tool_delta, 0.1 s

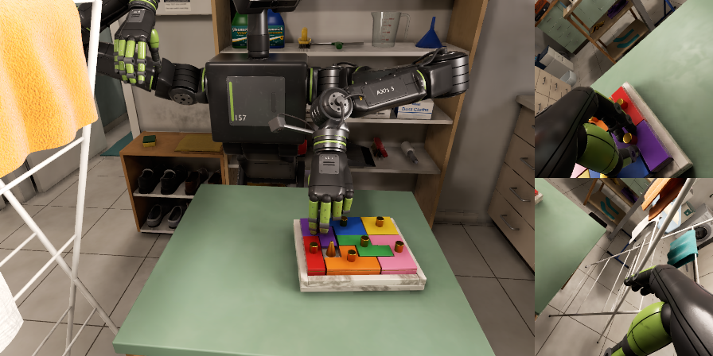R -279 165 838, 0 100 0, -10 0 -100, 96, tips 15 -12 123, 21 106 124, 4 106 125, -13 107 122, -28 104 102. L 91 391 543, 2 100 -3, 14 3 99, 12, tips 16 -28 124, 24 -57 126, 6 -53 124, -10 -42 57, -22 -41 52. Base. Camera 446, -1 47 88, 100 2 0

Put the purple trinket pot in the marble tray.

R500500500500500500500 L500499500500500500513t500502500i500490498m500489500r500501504l501501503 B500500500
